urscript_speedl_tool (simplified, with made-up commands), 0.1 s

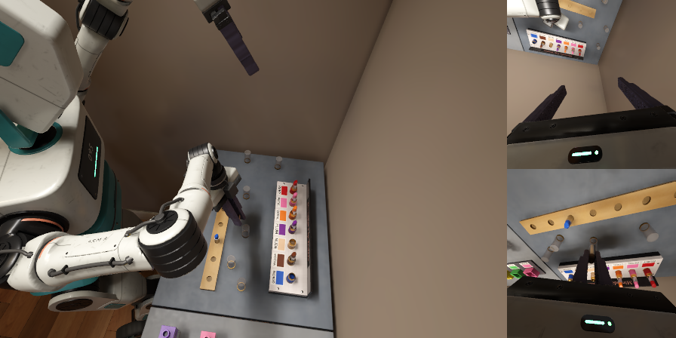R -9 761 397, 37 91 -20, 47 0 88, 14. L -9 309 573, 48 87 14, -28 0 96, 128. Base. Camera 858, 4 79 62, 100 -5 0

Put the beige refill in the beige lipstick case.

right: speedl(in_tool([-0.212, 0.034, 0.057, 0.00, 0.00, 0.00]), a=5)
right: rq_move(255)
left: speedl(in_tool([0.000, 0.000, 0.000, 0.00, 0.00, 0.00]), a=5)
left: rq_move(0)
set_base([0.000, 0.000, 0.00])
